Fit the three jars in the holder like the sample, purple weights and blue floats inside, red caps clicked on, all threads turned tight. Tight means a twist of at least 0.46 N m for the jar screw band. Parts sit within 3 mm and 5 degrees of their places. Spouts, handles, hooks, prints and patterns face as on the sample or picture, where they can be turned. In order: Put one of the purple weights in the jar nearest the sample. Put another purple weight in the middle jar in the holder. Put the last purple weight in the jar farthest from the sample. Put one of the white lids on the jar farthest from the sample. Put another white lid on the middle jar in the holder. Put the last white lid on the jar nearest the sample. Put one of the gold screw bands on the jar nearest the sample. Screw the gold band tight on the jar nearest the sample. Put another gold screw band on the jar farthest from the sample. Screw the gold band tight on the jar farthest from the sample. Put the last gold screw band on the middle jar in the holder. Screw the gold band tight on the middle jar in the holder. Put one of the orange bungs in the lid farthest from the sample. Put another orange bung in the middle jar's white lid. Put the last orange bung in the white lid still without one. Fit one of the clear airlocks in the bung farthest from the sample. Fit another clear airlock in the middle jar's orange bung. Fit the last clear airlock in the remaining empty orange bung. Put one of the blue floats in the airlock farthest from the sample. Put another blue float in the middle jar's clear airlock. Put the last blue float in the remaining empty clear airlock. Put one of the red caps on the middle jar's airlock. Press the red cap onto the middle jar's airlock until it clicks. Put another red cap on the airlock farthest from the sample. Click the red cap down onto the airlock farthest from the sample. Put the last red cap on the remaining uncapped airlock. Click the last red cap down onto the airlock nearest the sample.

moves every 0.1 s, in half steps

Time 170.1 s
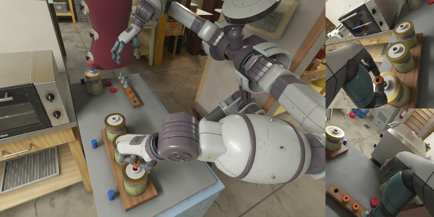C540 R463604472500600501422500438103t521496653i533620655m509620655e509554602 L490624323499600499593501462010t525464633i527423635m509444579e626573312

L496524501
L498522501501500502500
L500516500
L500508500
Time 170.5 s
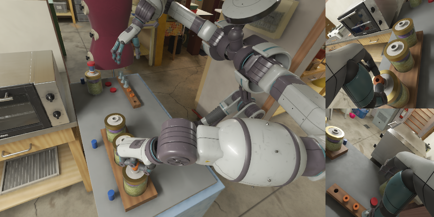C540 R463604472500600501422500438103t521496653i533620655m509620655e509554602 L490628323498600500593502462010t525464633i527423635m509444579e626574311

hold
hold
hold
L502502499t500499500i500502499
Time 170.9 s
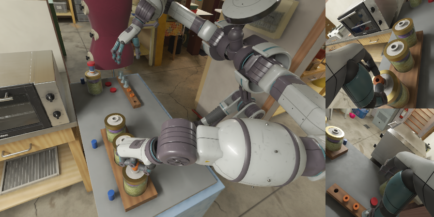C540 R463604473500600501422500438103t521496653i533620655m509620655e509554602 L490628323498600500593502462010t525464633i527423635m509444579e626574311

L502500499t500500501i500501500
Lt500501500i500499500
hold
Lt500501500i500499500
Lt500502500i500499500
L499498498t500506502i499495500m500500501
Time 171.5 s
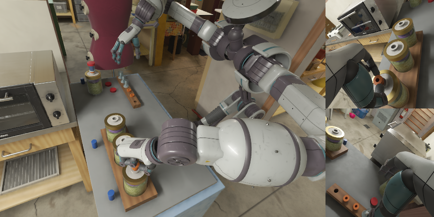C540 R463604472500600501422500438103t521496653i533620655m509620655e509554602 L490628323498600500593501462012t525465633i526421635m509444579e626574311

L499496498t500509501i499489500m500501506
L500490500t500506500m500500507
L499482503t500502499i499495500m500500507
L498468507m500500507e496488501
